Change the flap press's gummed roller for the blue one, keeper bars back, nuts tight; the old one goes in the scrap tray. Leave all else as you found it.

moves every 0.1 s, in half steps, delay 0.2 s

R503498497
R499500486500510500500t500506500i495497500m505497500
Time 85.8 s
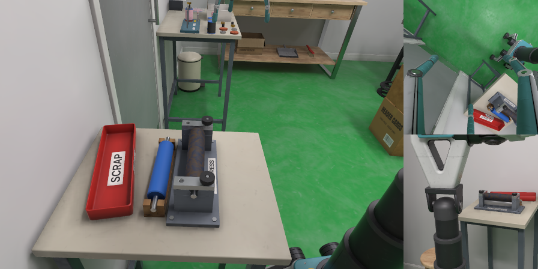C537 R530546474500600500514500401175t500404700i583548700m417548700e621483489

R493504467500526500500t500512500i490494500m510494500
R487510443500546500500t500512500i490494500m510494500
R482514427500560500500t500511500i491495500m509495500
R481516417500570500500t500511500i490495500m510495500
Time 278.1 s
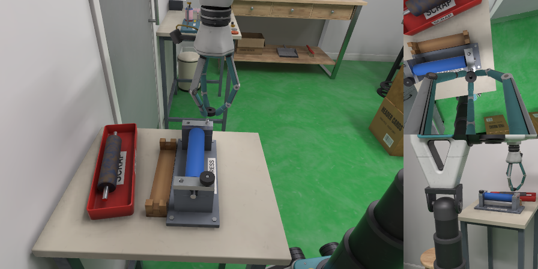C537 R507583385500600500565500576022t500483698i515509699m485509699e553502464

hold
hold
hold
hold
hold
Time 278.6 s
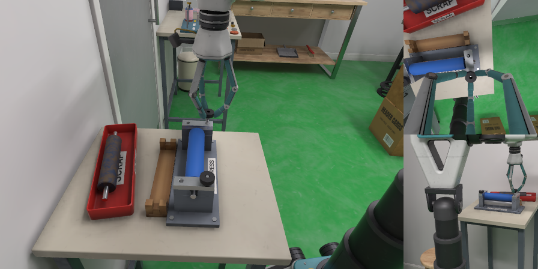C537 R507584386500600500562500578022t500483698i515509698m484509699e553502464

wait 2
R502498499500498500500
R500502500t500517494i475488490m528485488
R499506498
R500508500
R500510497
R502512499
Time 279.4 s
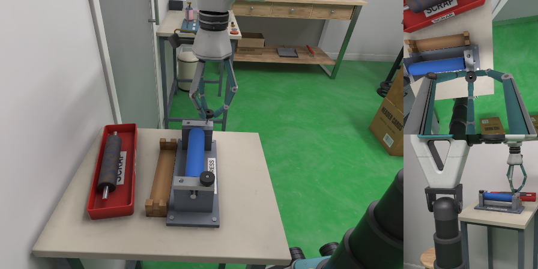C537 R506585386500600500562500579022t500483698i515509699m484509699e553503464

R503512497
R502514499
R502510499
hold
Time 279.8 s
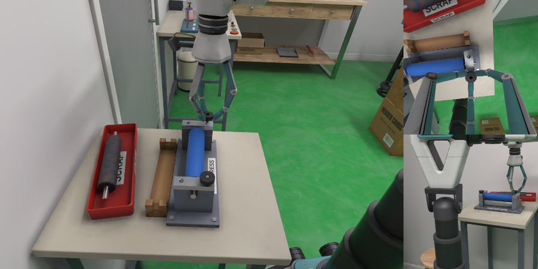C537 R506587386500600500562500579022t500483698i515509699m484509699e553503464

hold
hold
R503500500500516500500e505494506
R504500502500536500500
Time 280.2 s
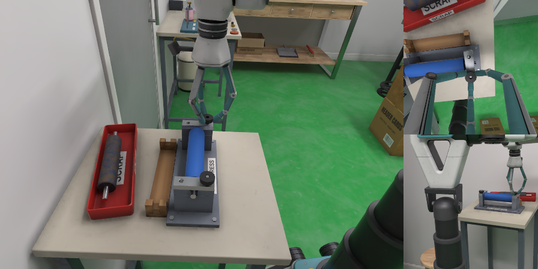C537 R506588386500600500562500579022t500483698i515509699m484509699e553504464

R506498501500576500500
R506500501500608500500t500517495i474490490m528485487
R504500502500634500500
R504500502500644500500e508506506
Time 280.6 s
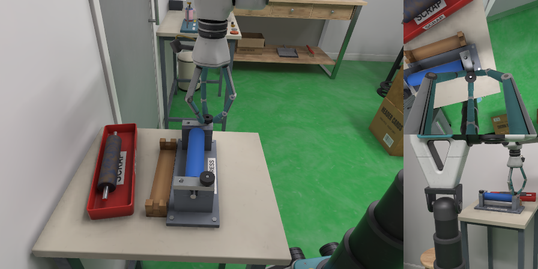C537 R506588386500600500579500562022t500482698i515508699m485509699e553504464

R503500500500646500500
R503500500500648500500
R504500499500648500500
R504500499500648500500e504508502
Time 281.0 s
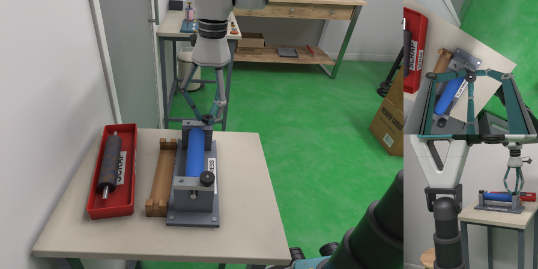C537 R506588386500600500599500487022t500483698i515509699m485509699e553505464

R504500499500646500500
R503500500500646500500
R503500500500646500500
R503498500500648500500e504508502
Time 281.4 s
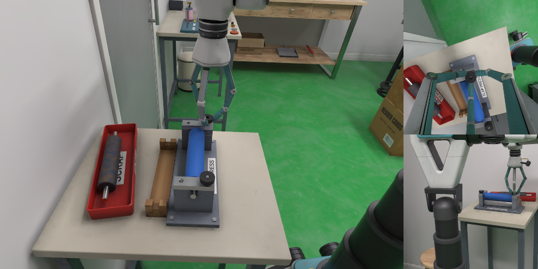C537 R506589386500600500557500418022t500483698i515509699m484510699e554506464

R502500499500648500500
R502500499500648500500
R502500499500646500500e504508502
R502500499500646500500
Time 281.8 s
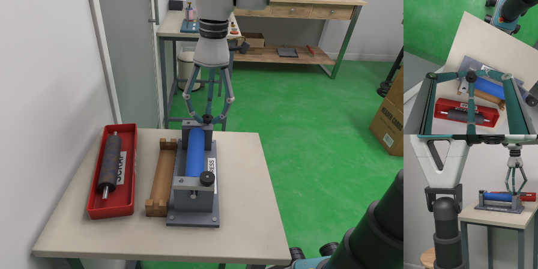C537 R507589386500600500478500402022t500484698i515509699m485511699e554508465

R502500499499646498500t499515495i472490489m527482487
R502500499500648500500e505508503
R500500500500648500500
R501500502500648500500
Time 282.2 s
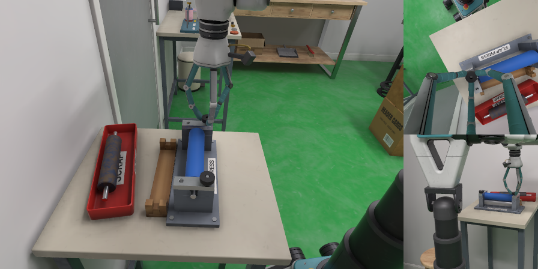C537 R507589386500600500414500449022t500483698i516509699m485510699e554509464

R501500502500648500500e504508502
R501500502500648500500
R501500502500646500500
R501500502500646500500e505506503
